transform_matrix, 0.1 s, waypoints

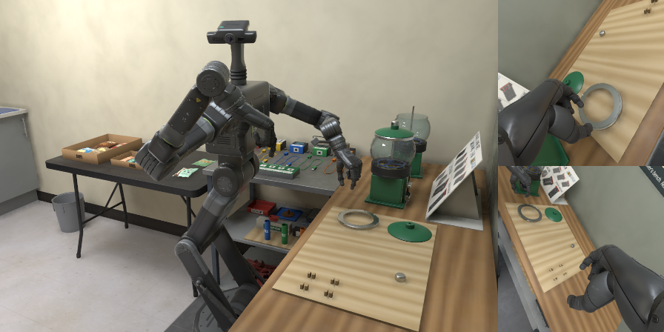R 261 -508 404, 0 0 -100, 88 48 0, 36, tips 15 12 125, 15 81 126, 6 44 74, -10 41 66, -21 39 60. L 419 20 133, 4 -3 -100, -83 56 -5, 20, tips 15 -22 124, 16 -71 125, 6 -44 75, -10 -40 66, -21 -39 59. Base. Camera 617 -1427 718, -36 87 -33, 93 38 -2
right matrix: -0.480 0.877 0.000 0.261 0.877 0.480 0.003 -0.508 0.003 0.002 -1.000 0.404; gripper: 0.036; thumb: 0.015 0.012 0.125; index: 0.015 0.081 0.126; middle: 0.006 0.044 0.074; ring: -0.010 0.041 0.066; little: -0.021 0.039 0.060
left matrix: -0.562 -0.826 0.042 0.419 -0.827 0.561 -0.026 0.020 -0.002 -0.049 -0.999 0.133; gripper: 0.020; thumb: 0.015 -0.022 0.124; index: 0.016 -0.071 0.125; middle: 0.006 -0.044 0.075; ring: -0.010 -0.040 0.066; little: -0.021 -0.039 0.059
base: 0.000 0.000 0.000

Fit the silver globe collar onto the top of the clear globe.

right matrix: -0.475 0.880 0.002 0.261 0.880 0.475 -0.003 -0.508 -0.003 0.000 -1.000 0.404; gripper: 0.037; thumb: 0.016 0.011 0.125
left matrix: -0.546 -0.836 0.045 0.418 -0.838 0.546 -0.028 0.016 -0.001 -0.053 -0.999 0.086; thumb: 0.015 -0.023 0.124; middle: 0.006 -0.044 0.074; little: -0.021 -0.039 0.060
base: 0.000 -0.001 0.000
